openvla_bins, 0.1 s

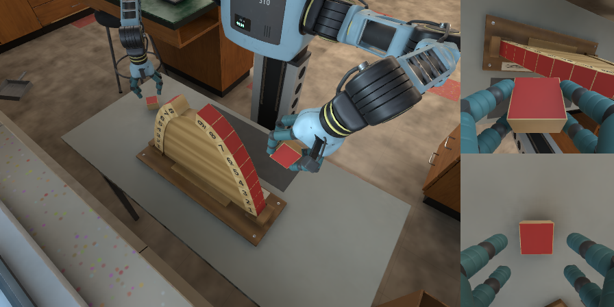R -320 -248 1045, 1 61 79, 96 -23 17, 56, tips 18 -36 131, 19 36 131, -19 36 131, -19 -36 131. L 113 -5 534, -37 33 87, -81 -57 -12, 40, tips 18 28 131, 19 -28 131, -19 -28 131, -19 28 131. Base. Camera 1520, -1 -61 -79

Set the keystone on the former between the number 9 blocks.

128 128 128 128 128 128 128 128 128 128 128 128 128 128 128 128 128 128 128 117 114 123 121 132 154 57 128 128 128 128 128 128 128 128 128 128 128 128 128 128 128
